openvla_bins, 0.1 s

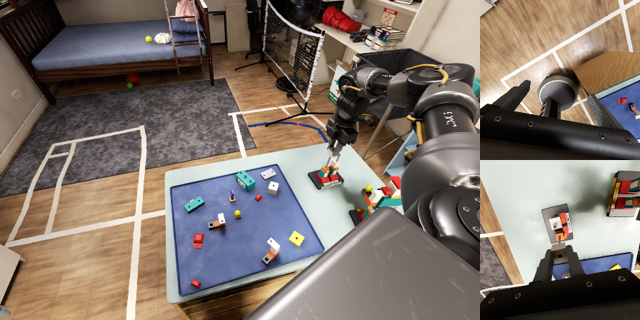R 362 -38 863, 0 70 71, 32 68 -66, 25. L -460 312 365, 1 69 72, 46 -64 61, 110. Base. Camera 778, 0 -70 -72

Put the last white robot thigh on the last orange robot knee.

128 130 130 128 128 128 1 128 128 128 128 128 128 255 128 128 128
